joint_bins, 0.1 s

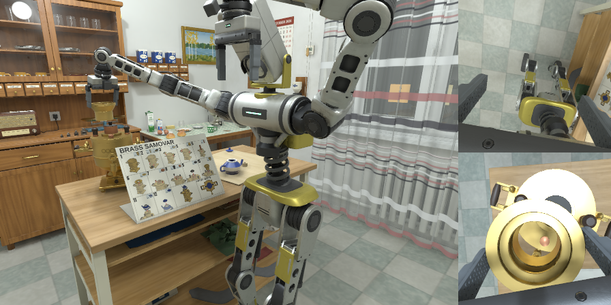R joints 124 63 -99 46 71 -106 53, 428 -644 414, 6 -28 -96, -98 -21 0, 108. L joints 157 34 -111 95 145 -106 58, 308 148 528, 0 0 -100, 0 -100 0, 110. Torso joints 474. Base. Camera 735 666 524, -59 -76 -27, -79 61 -1

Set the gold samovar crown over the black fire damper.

128 132 128 127 126 130 124 226 128 128 128 128 128 128 128 255 128 128 128 128
